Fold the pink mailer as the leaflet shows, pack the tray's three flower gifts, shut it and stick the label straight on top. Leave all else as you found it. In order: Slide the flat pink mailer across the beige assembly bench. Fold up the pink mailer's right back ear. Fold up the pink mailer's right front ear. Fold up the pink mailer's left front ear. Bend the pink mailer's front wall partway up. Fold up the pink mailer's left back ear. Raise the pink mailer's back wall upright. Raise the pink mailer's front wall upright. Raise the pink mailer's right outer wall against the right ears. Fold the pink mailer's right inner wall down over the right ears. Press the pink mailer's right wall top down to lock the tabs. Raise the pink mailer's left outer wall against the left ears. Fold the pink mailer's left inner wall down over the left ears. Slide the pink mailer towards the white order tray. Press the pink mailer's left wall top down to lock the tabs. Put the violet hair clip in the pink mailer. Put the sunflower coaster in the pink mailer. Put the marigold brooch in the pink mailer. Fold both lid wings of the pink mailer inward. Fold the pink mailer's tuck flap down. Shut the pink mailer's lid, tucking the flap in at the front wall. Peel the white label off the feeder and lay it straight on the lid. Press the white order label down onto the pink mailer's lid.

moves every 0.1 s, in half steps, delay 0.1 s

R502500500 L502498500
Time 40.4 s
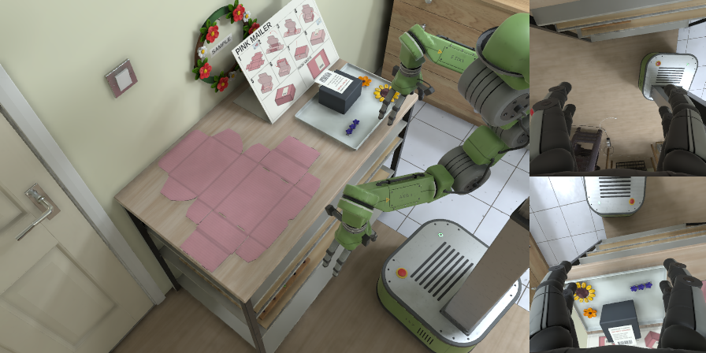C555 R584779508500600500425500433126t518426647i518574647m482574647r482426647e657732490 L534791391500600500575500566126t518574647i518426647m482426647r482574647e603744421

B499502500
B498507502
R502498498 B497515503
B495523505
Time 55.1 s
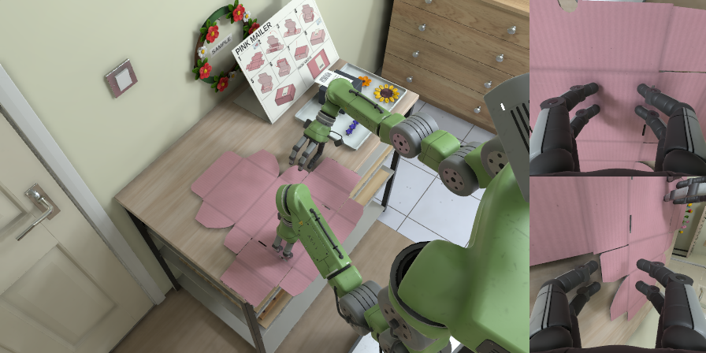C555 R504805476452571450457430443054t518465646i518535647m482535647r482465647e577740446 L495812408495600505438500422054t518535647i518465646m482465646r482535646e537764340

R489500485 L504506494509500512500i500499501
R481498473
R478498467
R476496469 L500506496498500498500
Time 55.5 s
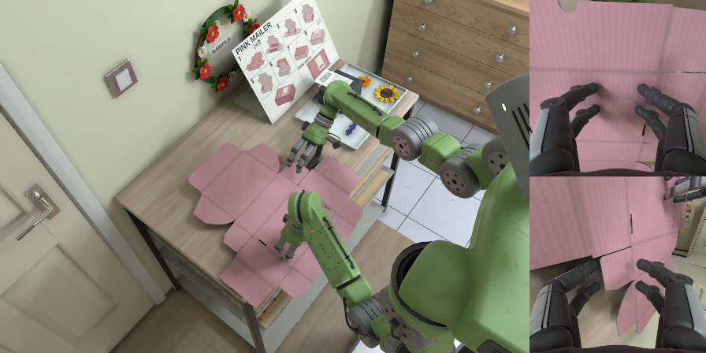C555 R502806473452572450457431443054t518465646i518535647m482535647r482465647e577741445 L495812408486598511438500422054t518535647i518465646m482465646r482535646e541767335

R481484475502500498500e495512480 L498506498494500492500i500499501
R485468479506500496500t501500500 L498506500487502487500m500499501r500501501
R485464477506500496500 L498504500485502483500i500499501
R481466475504500498500 L496506498485500483500
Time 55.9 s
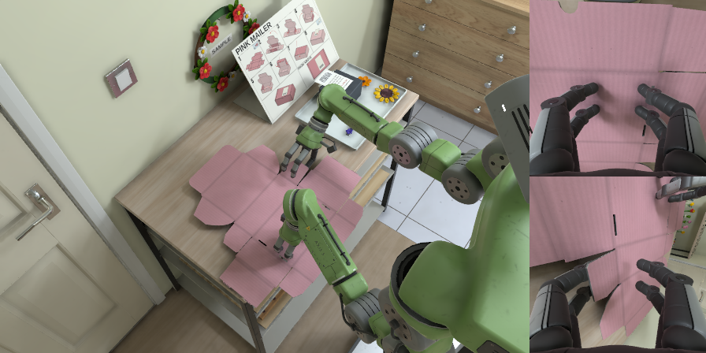C555 R497802468453574451456433441055t518464647i518535647m482535647r482465647e576743440 L495812408492599507438500422054t518536647i518465646m482465646r482536646e538765339

R478472471504500498500 L498506498
R476478465504498496500 L500506496496500496500
R474488461504498496500
R472496461506500496500
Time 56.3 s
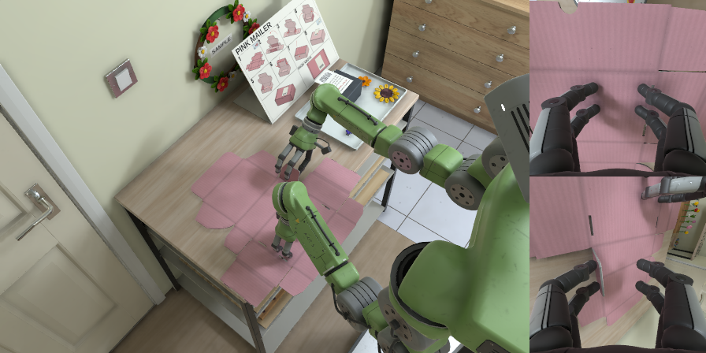C555 R493797462455576454454436439055t519464647i518535647m482535647r482464647e574742435 L495811408500600501438500422055t518536647i518464647m482465647r482535647e535762343

R472506463506502494500t499502500
R472512465506500494500
R476518467508500496500 Lm500498500
R478526469508500496500 Lr500502500
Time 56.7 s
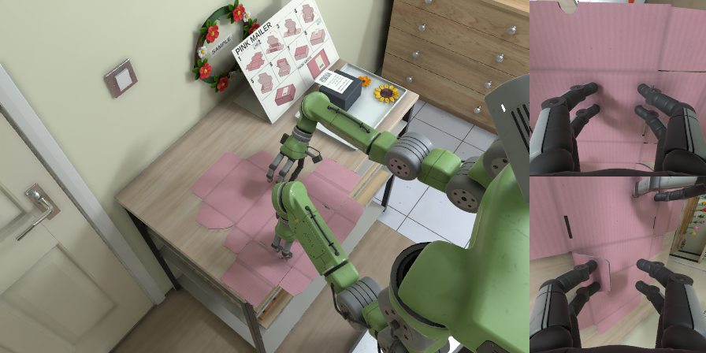C555 R487798455458580457451441436055t518464647i518535647m482535647r482464647e571742431 L494811408500600501438500422055t518536647i518464647m482465647r482535647e535762343

R483534473508500496500
R487534481506500496500
R493522488504502496500 Lm500499500
Rt501501500
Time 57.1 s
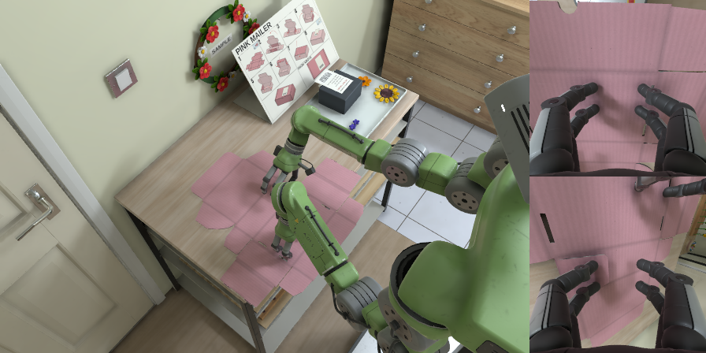C555 R482805449461584462449446433054t518465647i518535647m482535647r482464647e569744428 L494811408500600501438500422055t518536647i518464647m482464647r482535647e535762343

Rt501500500
Rt501499500 Li500501500
R502498500
R511478509496500504500t500498501
R521456521492500508500t500497501 Lm500500499
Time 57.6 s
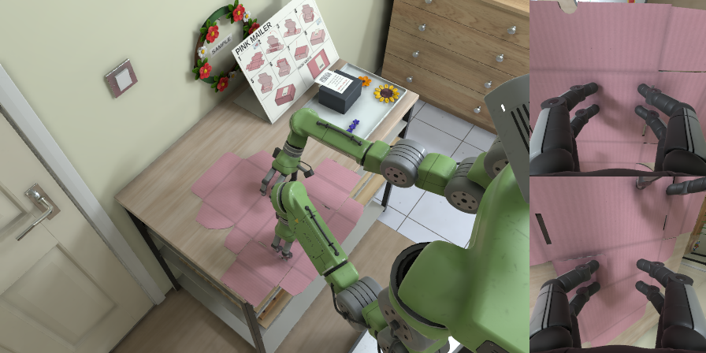C555 R482805449462585463448447433052t519467646i518535647m482535647r482464647e568744427 L494811408500600501438500422055t518536647i518464647m482464647r482535646e535762343

R526446531490500509500 Lr500502501
R528448531490498507500 Lm500501500
R533452520490498503500t499500500
R546458508490498499500
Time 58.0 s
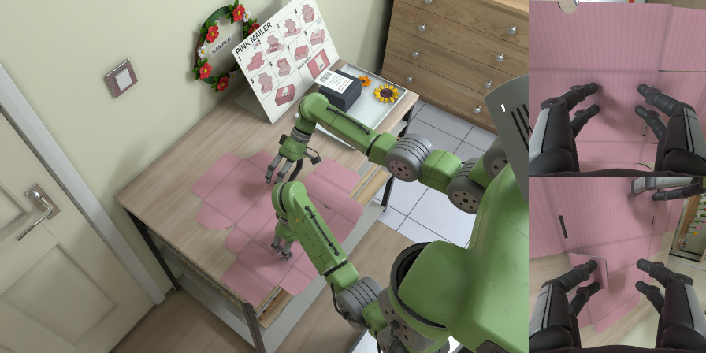C555 R487795455458580457452440436055t519464647i518535647m482535647r482464647e572742431 L494811408500600500438500422055t518536647i518464647m482464646r482535647e535762343

R576472492486494495500
R605488480481492491500
R617498476479492489500
R619502474477490487500 Lr500503500
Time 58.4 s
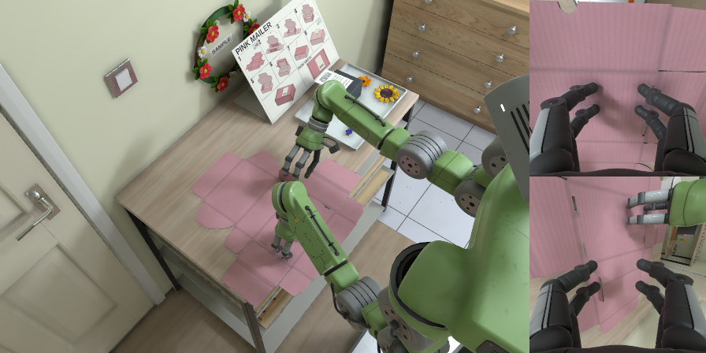C555 R503789454461576448451436441055t518464647i518535647m482535647r482464647e581740430 L494811408500600500438500422055t518536647i518464647m482465646r482535647e535762343

R615508474479490489500
R611518474483492491500
R603532475490494493500 Lr500502501
R593546477
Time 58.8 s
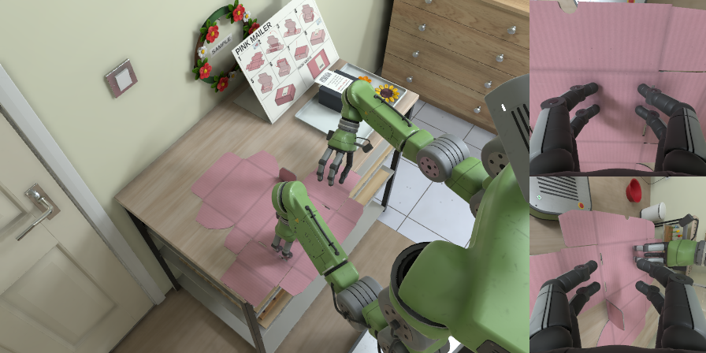C555 R528791449469571436450431448055t518464647i518535647m482535647r482464647e592738425 L495812408500600500438500422055t518536647i518464646m482465646r482536646e535762344

R579560480
R565568485498498498500
R538574490
R512574491
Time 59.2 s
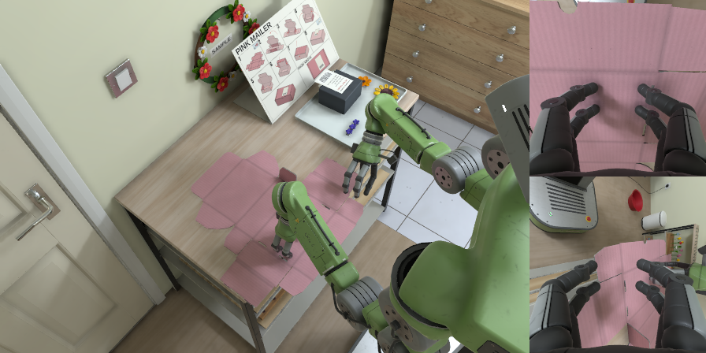C555 R546803445471570434449431449055t518464647i518535647m482535647r482464647e600743419 L495811408500600500438500422055t518536647i518464646m482465646r482535647e535762344

R489548479 Li500501501
R474514465
R468500458
R468494460
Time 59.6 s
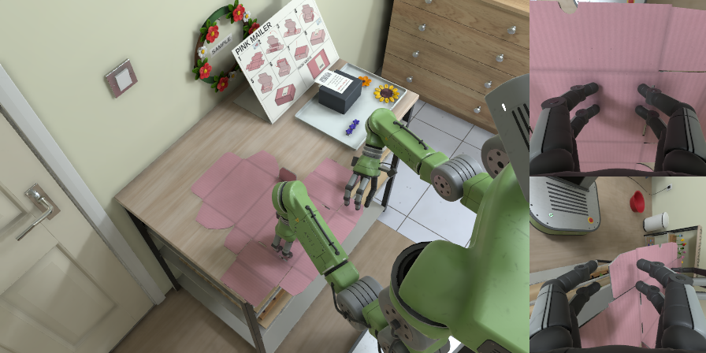C555 R545813441472570434449431449055t518464647i518535647m482535647r482464647e600749417 L495811408500600500438500422055t518536647i518465647m482465646r482536647e535762344

R483478473502500500500
R495460490502500498500 Li500501500
R498452494502500498500t501501499e503484490
R493454488504500498500
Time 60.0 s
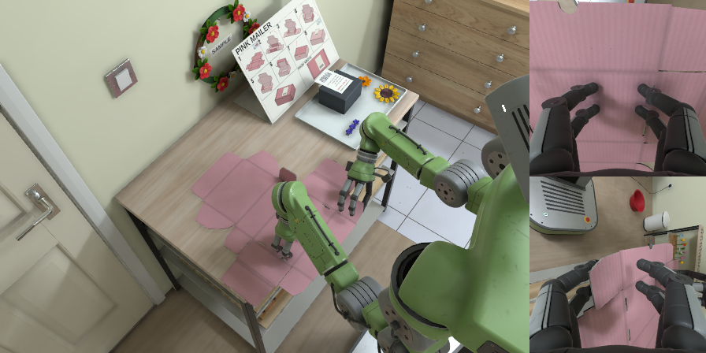C555 R541809435473571435449432448055t518464647i518535647m482535647r482464647e600748414 L495811408500600500438500422055t518536647i518465647m482465646r482536647e535762344

R487458479504500498500 Lr500502500
R483462473502500498500t500502500
R480468469502500496500
R478474467504498496500
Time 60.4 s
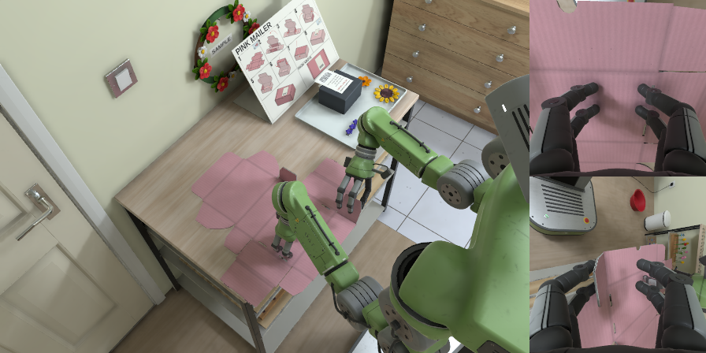C555 R538800432474573437448434446056t519463646i518535647m482535647r482464647e601745410 L495811408500600500437500422055t518536647i518465647m482465646r482536647e535762344

R476482463504498498500t500502500
R472490461506500496500
R472502459506500494500t499500500
R474510459506498496500t500499500r500503500
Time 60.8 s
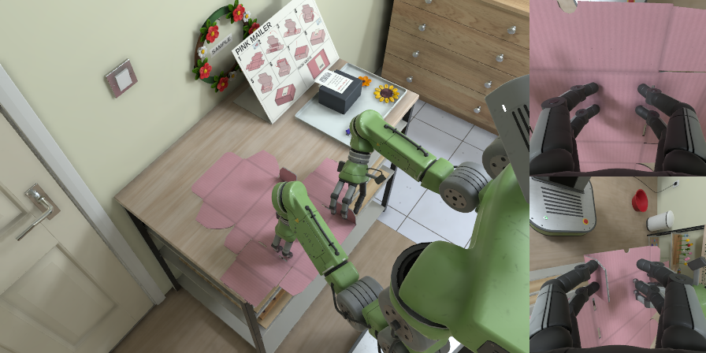C555 R533796424477576440446438443053t519465647i518535647m482535647r482463647e601743407 L495811408500600500437500422055t518536647i518465647m482465646r482536646e535762344

R476518463508498496500
R478526467508500496500 Li500500501
R481532473508500496500r500503500 Li500500501
R485534479508500496500 Li500500501r500501501
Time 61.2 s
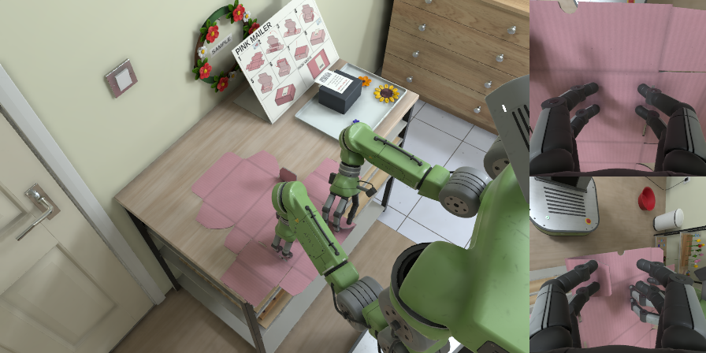C555 R527800417480580444444444439054t519465647i518535647m482535647r482464647e601745405 L495811408500600500437500422055t518536647i518465647m482465646r482536646e535762344

R493522488 Li500500499
R500508496 Li500500499
R500502500500500500500
Rr500499500
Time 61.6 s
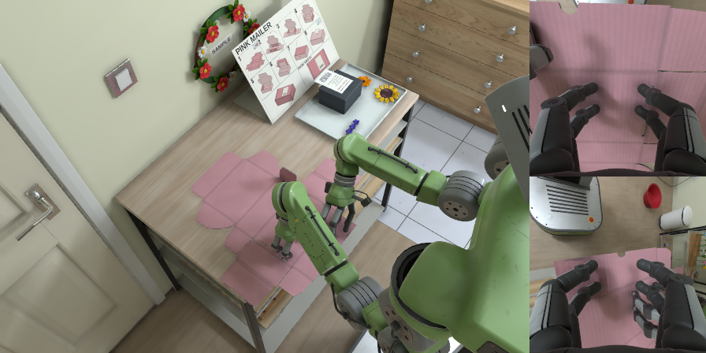C555 R526805414482583447443447437054t519465647i518535647m482535647r482467647e600747404 L494811408500600500437500422055t518536647i518465646m482465646r482535647e535762344

R500500498r500498500
R502496500
R509478510496500502500r500497500
R517458521492500506500r500497500 Lr500503500
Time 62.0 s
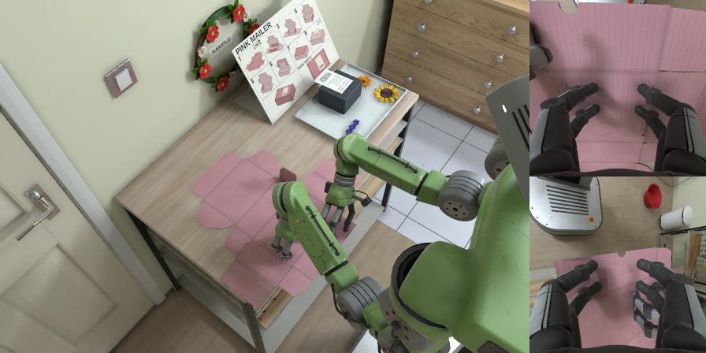C555 R526805414482583447443447437054t519465647i518535647m482535647r482467646e600747404 L494811408499600500437500422055t518536647i518465646m482465646r482535647e535762344

R523452527490500507500r500497500 Li500500501
R524452529490502507500
R517452527r500499500
R509456522502500500500r500501500e496488506 L502500496e498512502
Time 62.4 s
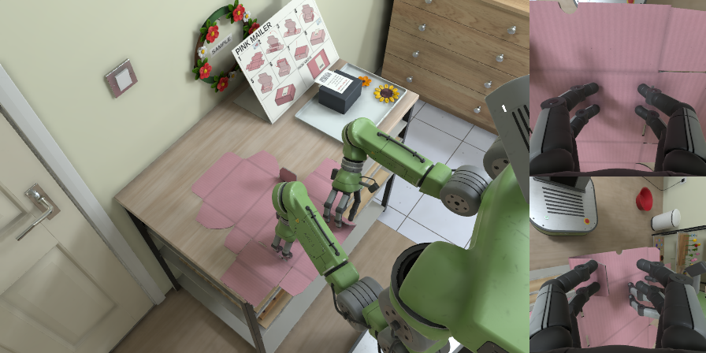C555 R530795420478578442445441441054t519465647i518535647m482535647r482464646e601743405 L495812408500600500437500422054t518536647i518465646m482465646r482536646e535762344

R493474516514498495500 L502472494500500498500m500499501r500502501
R479494511525498489500 L499440488504500494500i500499500
R472500509531500486500 L498438464515500481500r500499500
R472498509533500488500 L499454438524500467500m500501500r500498500
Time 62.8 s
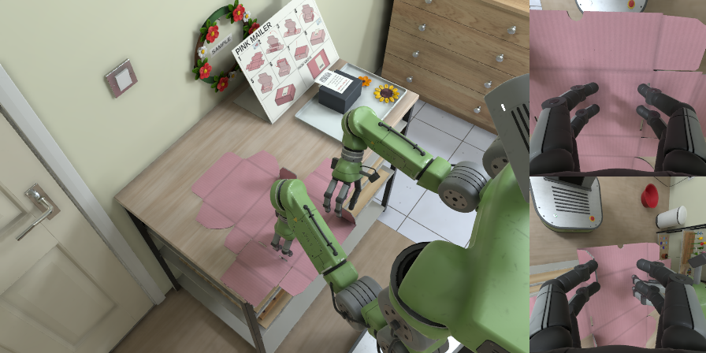C555 R529790425481584449443449436054t519465647i518535647m482535647r482464646e600741406 L495805407502600501438502422055t518536647i518465647m482464647r482538647e534762343

R472500509533500488500 L498468426530500456500
R472502509533500486500e466536504 L498478424534500454500e497468446
R468510510533500488500 L498486424534500454500
R464520506533500488500 L496488424532500454500
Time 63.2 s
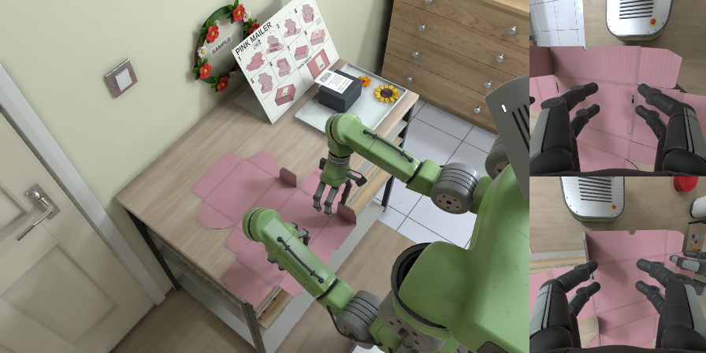C555 R523790428490595472439472426054t519465647i518535647m482535647r482464646e594744406 L495798394530593522443536426055t518536647i518464647m482465647r482536647e534757332

R456542494531500488500 L490498422528500460500
R451562485528500493500 L482514425524500467500
R461570484520500495500 L477538439515500479500
R477568487512500497500 L478560457
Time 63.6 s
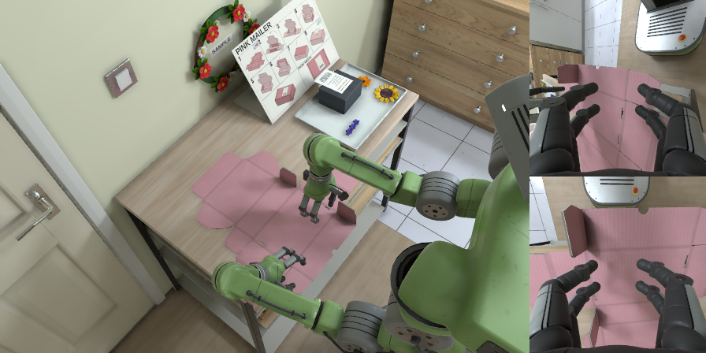C555 R513799428499600494438495422054t519464647i518535647m482535647r482464646e585750405 L493797378555572541459567438055t518536647i518464647m482465647r482536647e531751325

R492558494506500500500 L489572479
R500544498 L500568496
R504522500 L517540517
Ri500501500 L530512534
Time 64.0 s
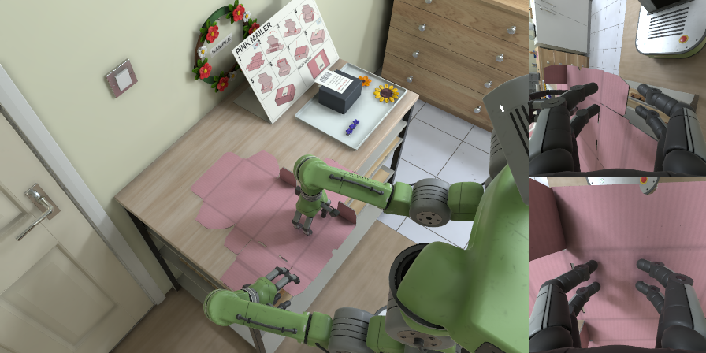C555 R509811426501600500438500422054t519464647i518534647m482535646r482464646e583755404 L490811372558569543462570439055t518536647i518464647m482465647r482536647e527758325

L534502540
Ri500502500r500500501 L530496538
L519478523498500502500
Rr500499501 L508460508
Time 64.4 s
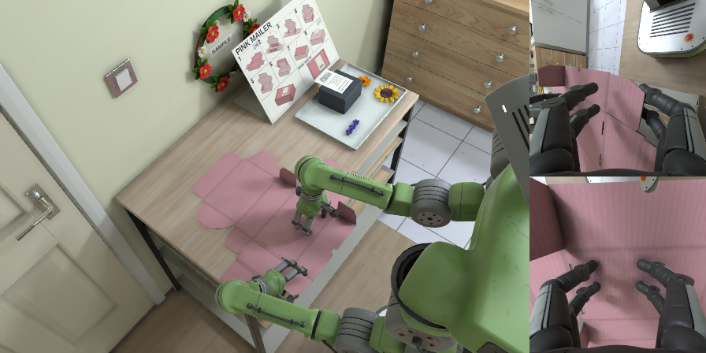C555 R509811426500600500438500422054t519465647i518535646m482535646r482465646e583755404 L496813379558570542461569439056t518536647i518464647m482465647r482536647e531761326

Rm500501501 L506454506498500502500t500499500
L511454509496502502500
L517456515496502502500
L521462521496500502500
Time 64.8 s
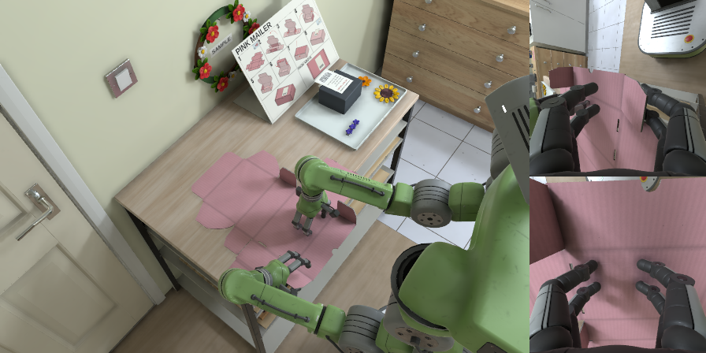C555 R509811427500600501438500422055t519465647i518535646m482535646r482465646e583755404 L498804381556572540459567437056t518536647i518464647m482465647r482536647e533757326

Rr500498501 L525468527496500502500t500498500
Ri500501501 L528474531
L530482534496502502500r500499499
Ri500501501 L532492536494502504500r500498499
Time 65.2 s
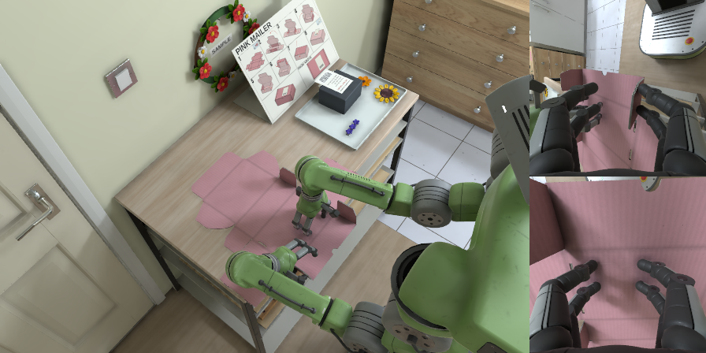C555 R509811427500600501438500422055t519465647i518536646m482535647r482465646e583755404 L503797387555574538458564436055t518536647i518464647m482465647r482537647e536754326

L532502536494500506500r500497499
L532510536494500506500r500496500
L530518532492502506500t500501500r500496500
Rr500497501 L526526529492502506500
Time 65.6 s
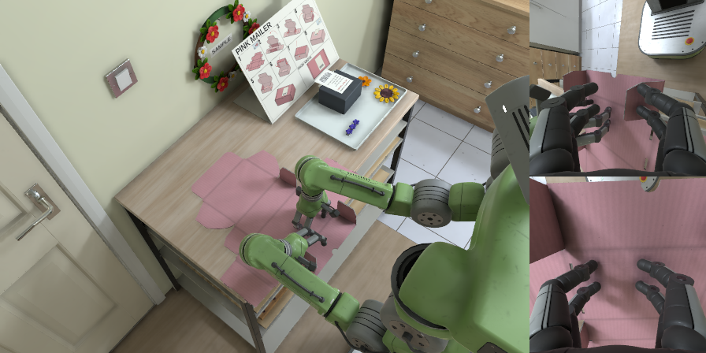C555 R509811426500600500438500422055t519465647i518535647m482535647r482465647e583755404 L509797394552579534455559433055t518535647i518464647m482465647r482537646e538755327

Rm500502500 L521534523494500504500r500497500
L515534519494500504500
L511522511496500504500r500499500
hold
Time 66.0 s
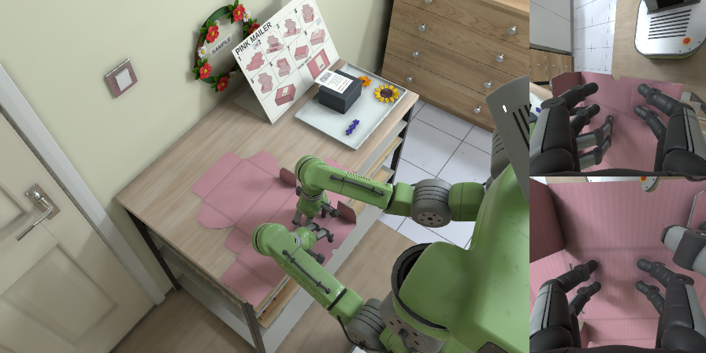C555 R509811427500600500438500422055t519465647i518536647m482536647r482465647e583755404 L514804400549582529452553430055t518536647i518464647m482465647r482534646e539758329

Rr500496501 Lr500501500
Lr500502500
L500496498r500503501
R506512500m500501500 L491480488504500496500
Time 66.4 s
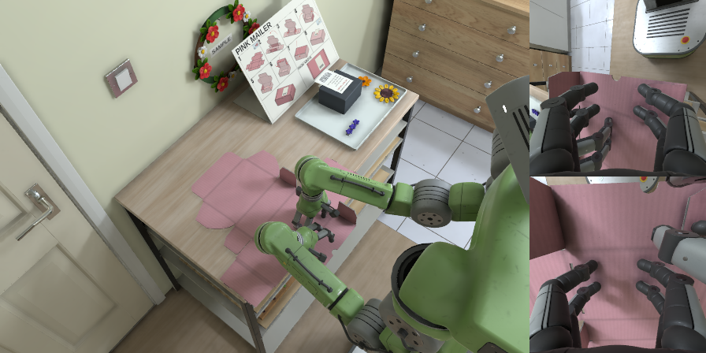C555 R509811427500600500438500422055t519465647i518536647m482536647r482465647e583755404 L514805400548583529451552430055t518536647i518464647m482465647r482533646e539759329

R506516500 L483462479508500494500r500503501
R504518500i500501500 L476460469510498491500r500503500
R504520500r500495501 L472470463510498491500
R506520500 L470490462505500490500r500501500
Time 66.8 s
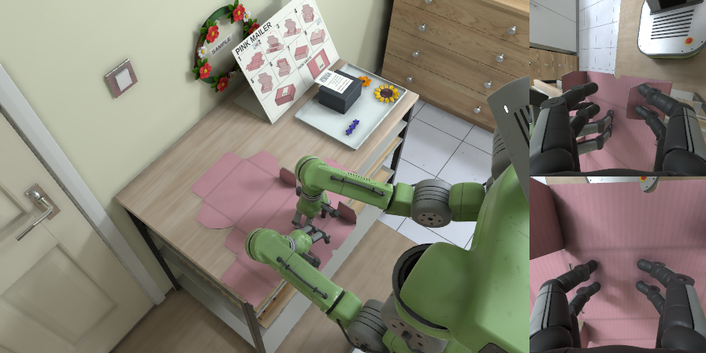C555 R509811426499600501438500422055t519465647i518535646m482536646r482465646e583755404 L510798395551579534455559433055t518536647i518464647m482465647r482536647e539756328

L474510459501502488500
Ri500502501 L486534459495506482500r500499500
Re502508500 L498552458491508478500e470482510
Re502510500 L504560466489508481500e470484510
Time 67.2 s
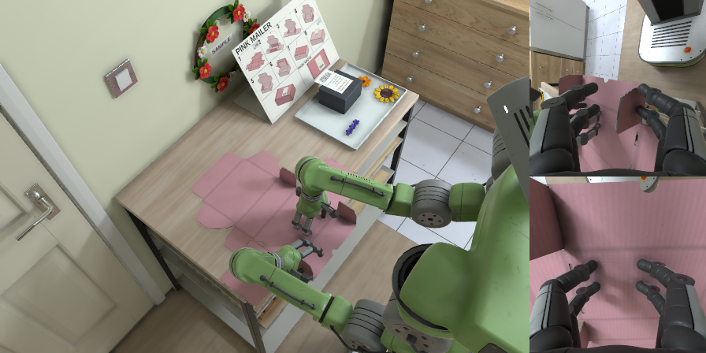C555 R509811426499600501438500422055t519464647i518535646m482535646r482465646e583755404 L506802385561572532460563434055t518536647i518464647m482465647r482536647e535753327

Re502510500 L507556478491506484500e474494509
L514536501e490504509
L521510523
Ri500503501 L528498533
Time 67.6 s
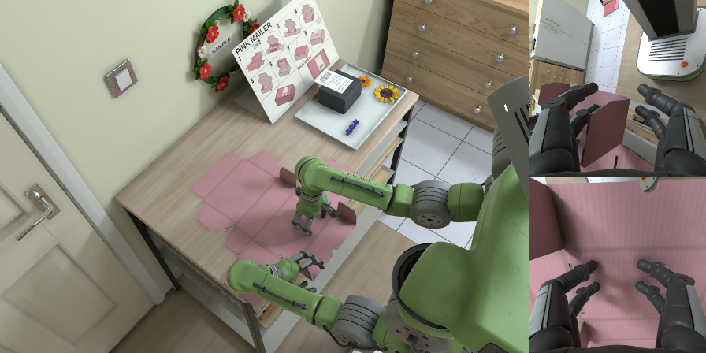C555 R509811426499600501438500422055t519464647i518535646m482535646r482464646e583756404 L508811382569567527464564432055t518536647i518464647m482465647r482536647e530751329

Rt499500500m500502501 L526492533
Rr500496502 L515474521502498502500
L505452510504498506500
Ri500503502 L494442508504498508500
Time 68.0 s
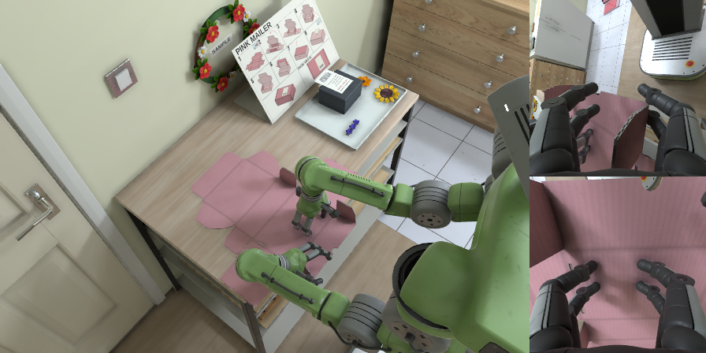C555 R509811426499600501438500422055t518464647i518535646m482535646r482465646e583756404 L513807388567568528463564432055t518536647i518464647m482465647r482538647e533751329

L485444515504496508500r500495500
Rt501500500 L473450521506496508500r500492499
L467458526506496508500r500490499e485492511
Ri500504501e504500500 L479474519r500489499e488502509
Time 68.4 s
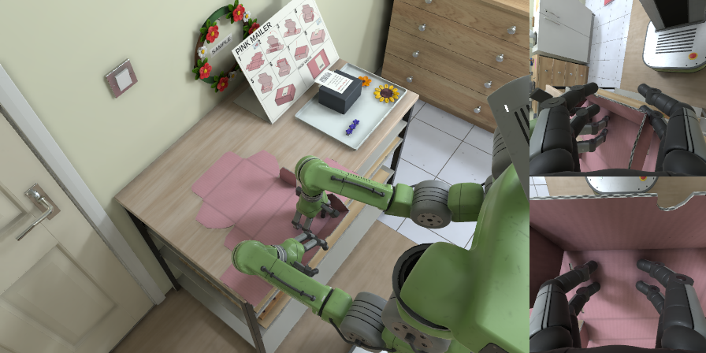C555 R509811426499600501437500422054t518464647i518535647m482536647r482464647e583756404 L509796391563571533462565434055t518536647i518464647m482465647r482542647e534747329

L492490508r500488499e494502504
Lr500488498e498500502
Lr500488498
Ri500504501 L502502500r500489498
